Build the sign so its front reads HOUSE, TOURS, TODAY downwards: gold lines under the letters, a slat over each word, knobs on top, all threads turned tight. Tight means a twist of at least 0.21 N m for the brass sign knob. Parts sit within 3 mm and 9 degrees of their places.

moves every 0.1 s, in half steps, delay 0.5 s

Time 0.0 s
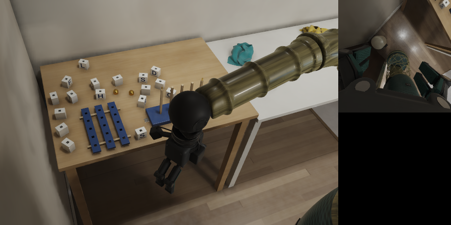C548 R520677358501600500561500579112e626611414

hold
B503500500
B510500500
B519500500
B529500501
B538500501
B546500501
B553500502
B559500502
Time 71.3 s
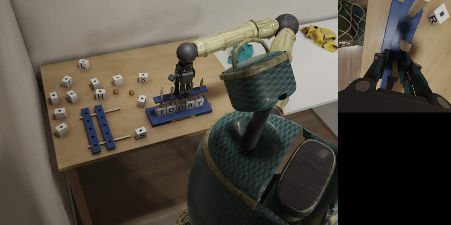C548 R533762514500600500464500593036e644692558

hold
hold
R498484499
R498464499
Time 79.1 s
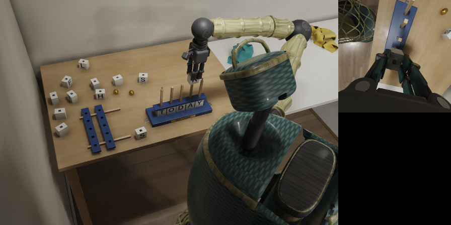C548 R545731518500600500464500593032e659694552

hold
R498512499
R498528499
R500548500
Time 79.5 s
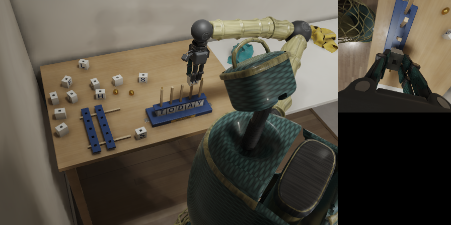C548 R545735519500600500464500593032e659696552

R500564500
R501572498500500500500
R499570497
R498558499
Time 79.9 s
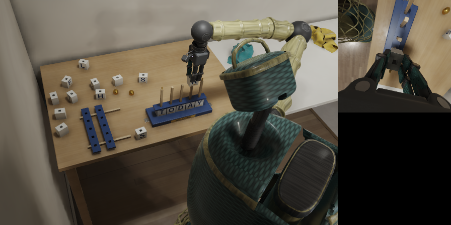C548 R545737519500600500463500593032e659697553

R500544500
R501528498
R499518497500500500524
hold
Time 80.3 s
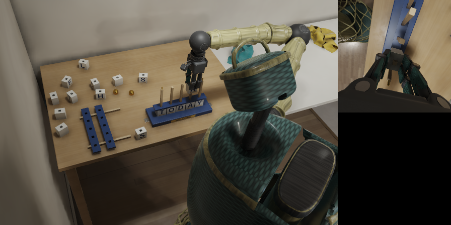C548 R545751519500600500463500593032e660701553

hold
R500498500
hold
hold
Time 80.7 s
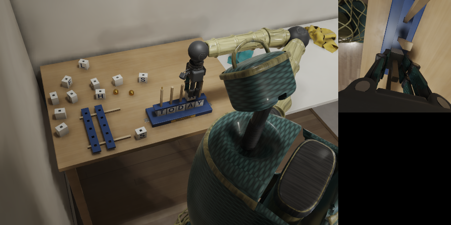C548 R545760519500600500463500593032e660703554

hold
R498486499e499504502
R498466499
R501438498
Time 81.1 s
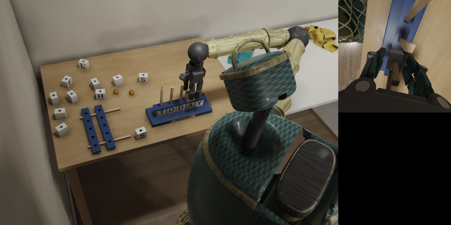C548 R545761519500600500463500593056e660704553

R499414497
R493404493
R485406487500498500500
R465430473
R443458456501498498500
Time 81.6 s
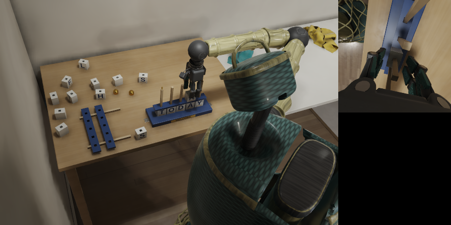C548 R545755519500600500463500593056e660702553

R421482438501496498500e401406509
R407498428500496500500e383408507
R403508425497496501500e374412500
R404508424497496501500e371420493
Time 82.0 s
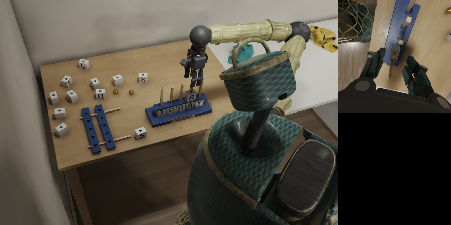C548 R543735517499600500463500593056e655691553

R404506424499496502500e368430486
R403508423499496502500e367438481
R404508424499494502500e369448475
R408510429e376458472
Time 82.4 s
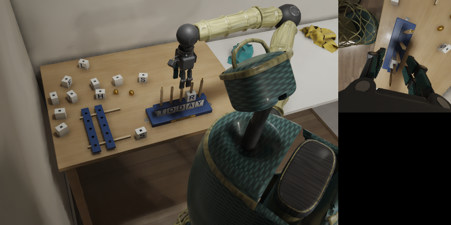C548 R525732503501600501461500592056e630670554

R421526438499496502500e391476475
R438548449e407494484
R462578471e429514497
R484600489e447530510
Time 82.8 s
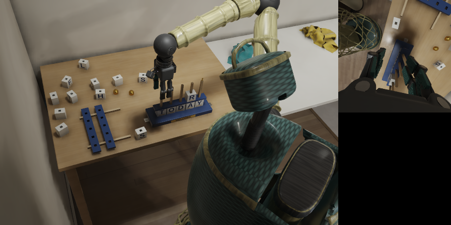C548 R504734487501600500458500591056e600655550

R495604497e458538515
R498596499e465538515
R500578500
R502560501
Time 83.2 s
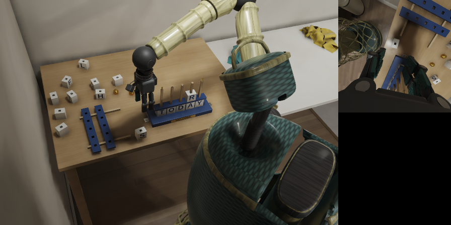C548 R489742474501600501455500589056e578653545

R503540499
R499524497
R498510499
hold
